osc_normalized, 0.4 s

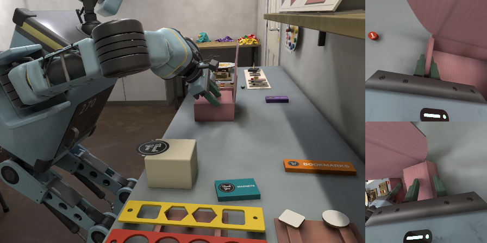R 536 49 82, 51 42 -75, 3 -88 -47, 36. L 542 262 28, 65 3 -76, 3 -100 -1, 9. Base. Camera 621 -842 349, -21 91 -36, 98 20 -7

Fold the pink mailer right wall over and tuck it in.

[0.018, 0.072, -0.225, -0.625, -0.209, -0.062, 0.35, 0.000, 0.000, 0.000, 0.000, 0.000, 0.000, 0.92, 0.000, 0.000, 0.000]
